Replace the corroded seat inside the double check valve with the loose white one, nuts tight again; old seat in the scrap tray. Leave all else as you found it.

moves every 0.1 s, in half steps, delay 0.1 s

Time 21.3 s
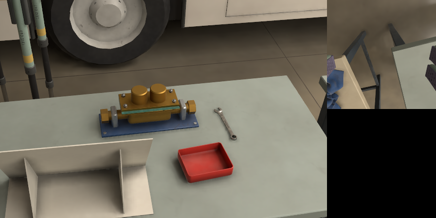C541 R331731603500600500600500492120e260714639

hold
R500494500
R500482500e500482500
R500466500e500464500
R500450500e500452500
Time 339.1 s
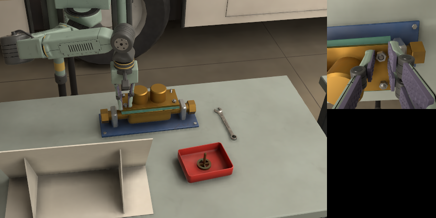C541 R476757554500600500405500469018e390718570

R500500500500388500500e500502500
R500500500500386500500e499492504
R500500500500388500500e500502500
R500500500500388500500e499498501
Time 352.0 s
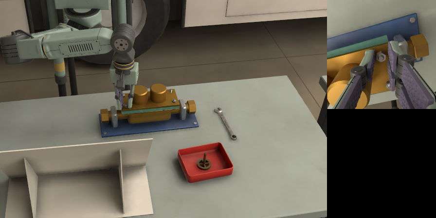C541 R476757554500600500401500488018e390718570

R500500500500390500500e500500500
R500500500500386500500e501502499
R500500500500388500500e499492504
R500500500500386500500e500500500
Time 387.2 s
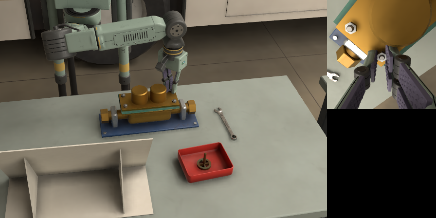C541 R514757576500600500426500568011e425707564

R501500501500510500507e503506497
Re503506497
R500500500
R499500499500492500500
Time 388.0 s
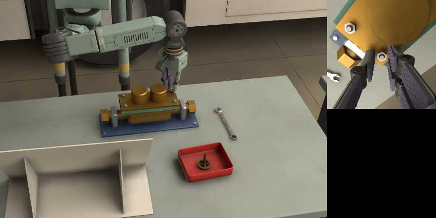C541 R515757576500600500409500540018e427714561

R500500500500388500500
R499500499499388501500e504512496
R500502500500386500500
R500500500500388500500e499496501
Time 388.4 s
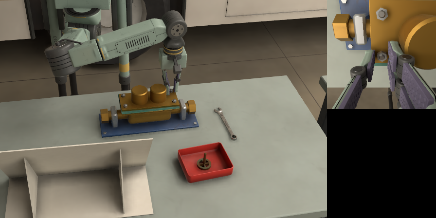C541 R514757576500600500407500462018e429719559

R500500500500388500500e500500500
R500498500500386500500e499488504
R501500501500386500500e503502500
R500500500500386500500e497492503
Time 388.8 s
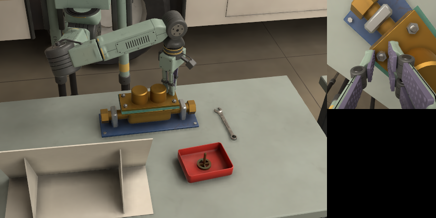C541 R515757576500600500463500407018e429718559

R500500500500388500500
R499500499500388500500e500500500
R500502500500388500500e500502500
R500500500500390500500e497492503
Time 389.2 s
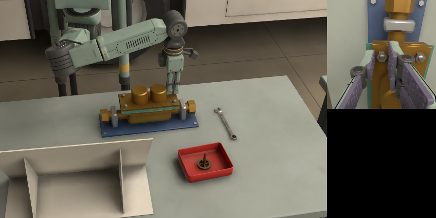C541 R515757576500600500541500409018e429719559

R500500500500386500500e500500500
R500500500500386500500e499496501
R500500500500386500500e500500500
R500500500500388500500e503506497
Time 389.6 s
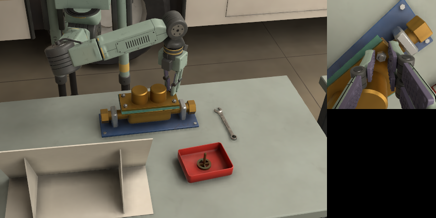C541 R515757576500600500594500467018e428718560

R500500500500388500500e501502499
R500500500500386500500e500502500
R500500500500388500500e499496501
R500500500500388500500e500500500
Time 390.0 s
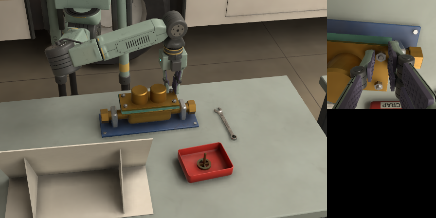C541 R514757576500600500589500545018e429719559

R500500500500388500500e499494501
R500500500500394500489
R500500500500432500500
R500500500500472500500
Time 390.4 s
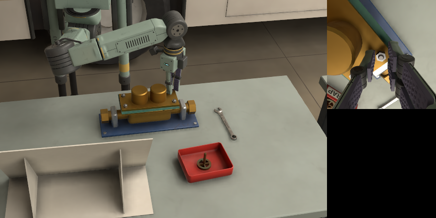C541 R514757576500600500534500594015e429720559

R501500501500494500500
hold
hold
hold
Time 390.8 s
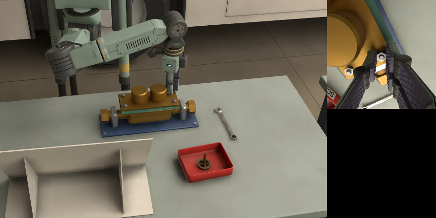C541 R514757576500600500529500596012e429720559

hold
R501500501500546500500
R501500501500590500500e486460514
R501500501500612500500
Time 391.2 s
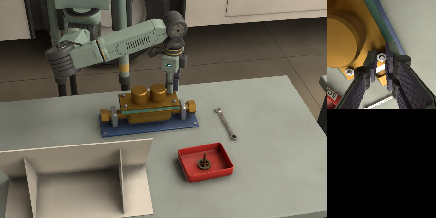C541 R514757576500600500547500588011e428717560

R501500501500614500500
R501500501499612499500
R501500501499614499500e494486506
R503500500500614500500e501508496
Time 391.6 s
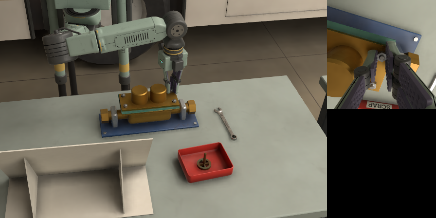C541 R514757576500600499596501527011e426709563

R503500500501612499500e500506497
R503500500500612497500e500502500
R503500500499614499500e497496503
R503500500500614500500e500500500
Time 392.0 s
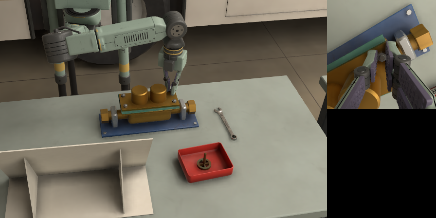C541 R514757576500600500586500449011e426710563

R503500500500612500500e497498500
R501500499499612499500e501508496
R501500499499612499500e499498501
R501500499500614500500e501502499
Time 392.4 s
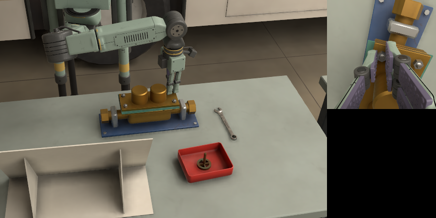C541 R514757576500600500523500403011e426710563

R501500499500614500500e499492504
R501500499500614500500e500500500
R501500499500614500500e500500500
R500500500500612500500e503506497
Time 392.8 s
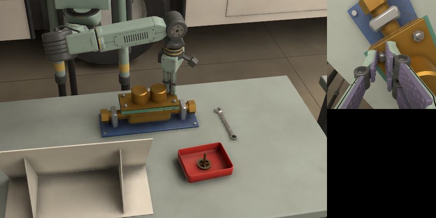C541 R514757576500600500446500416011e426710563

R500500500500616500500e499498501
R500500500500612500500e500500500
R500500500499612501500e500494503
R500500500499612501500e503500500
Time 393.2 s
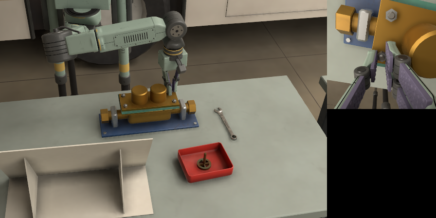C541 R515757576500600500402500481011e426710563

R500500500500612500500e503506497
R500498500500608500500e501502499
R500498500500598500500
R500498500500568500500
